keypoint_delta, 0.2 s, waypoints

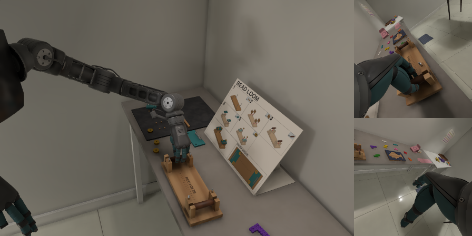R -366 568 433, 0 100 0, 85 0 -52, 96, tips 15 -12 123, 24 105 124, 6 106 125, -10 40 66. L 7 806 909, -2 100 -1, -37 0 93, 17, tips 15 -28 124, 24 -60 126, 6 -61 125, -10 -43 56. Base. Camera 866, 0 56 83, 100 0 0

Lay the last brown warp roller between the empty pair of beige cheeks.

R500500500t500500500i499500500m500500500r500500500 L500502500505500487494500513t501497499i500502500m500501500r500500500 B500500500
